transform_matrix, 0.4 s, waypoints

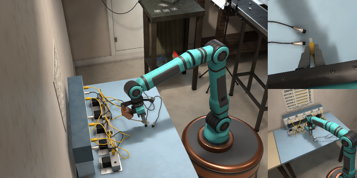R 652 118 79, -22 13 -97, 17 98 9, 12. Base. Camera 1071 1379 1283, -22 -77 -59, -95 31 -4
matrix: -0.959 0.171 -0.225 0.652 0.146 0.981 0.125 0.118 0.242 0.088 -0.966 0.079; gripper: 0.012
base: 0.000 0.000 0.000

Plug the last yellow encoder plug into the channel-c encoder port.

matrix: -0.919 -0.377 -0.114 0.688 -0.359 0.921 -0.150 0.101 0.161 -0.097 -0.982 0.094; gripper: 0.001
